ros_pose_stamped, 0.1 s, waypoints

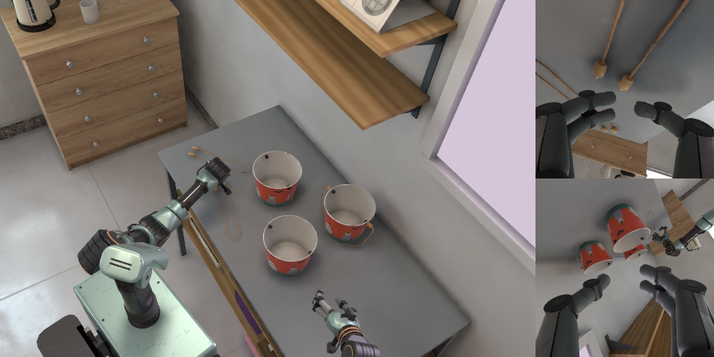R 490 -180 300, 43 76 -49, -67 63 39, 38, tips 0 -28 146, 12 27 147, -12 27 147. L 609 523 34, 20 44 -88, -98 3 -21, 20, tips 0 19 129, 12 -18 130, -12 -18 131. Base. Camera -88 -508 1576, 44 46 -77, 75 -66 4
right_pose: {position: {x: 0.4895, y: -0.1796, z: 0.3004}, orientation: {x: -0.251, y: 0.825, z: 0.348, w: 0.369}}
right_gripper: {position: 0.0377}
right_thumb: {thumb_x: 0.0000, thumb_y: -0.0276, thumb_z: 0.1460}
right_index: {index_x: 0.0115, index_y: 0.0271, index_z: 0.1466}
right_middle: {middle_x: -0.0115, middle_y: 0.0273, middle_z: 0.1469}
left_pose: {position: {x: 0.6086, y: 0.5229, z: 0.0342}, orientation: {x: -0.691, y: 0.679, z: 0.085, w: 0.235}}
left_gripper: {position: 0.0205}
left_thumb: {thumb_x: 0.0000, thumb_y: 0.0195, thumb_z: 0.1294}
left_index: {index_x: 0.0115, index_y: -0.0179, index_z: 0.1305}
left_middle: {middle_x: -0.0115, middle_y: -0.0183, middle_z: 0.1307}
base: {forward: 0.0000, left: 0.0000, turn_left: 0.000}

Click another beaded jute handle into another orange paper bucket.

right_pose: {position: {x: 0.4890, y: -0.1796, z: 0.3003}, orientation: {x: -0.246, y: 0.825, z: 0.350, w: 0.369}}
right_gripper: {position: 0.0370}
right_thumb: {thumb_x: 0.0000, thumb_y: -0.0277, thumb_z: 0.1460}
right_index: {index_x: 0.0115, index_y: 0.0272, index_z: 0.1465}
right_middle: {middle_x: -0.0115, middle_y: 0.0274, middle_z: 0.1468}
left_pose: {position: {x: 0.6117, y: 0.5230, z: 0.0128}, orientation: {x: -0.690, y: 0.679, z: 0.085, w: 0.235}}
left_gripper: {position: 0.0207}
left_thumb: {thumb_x: 0.0000, thumb_y: 0.0194, thumb_z: 0.1295}
left_index: {index_x: 0.0115, index_y: -0.0182, index_z: 0.1306}
left_middle: {middle_x: -0.0115, middle_y: -0.0186, middle_z: 0.1308}
base: {forward: 0.0002, left: 0.0001, turn_left: 0.000}
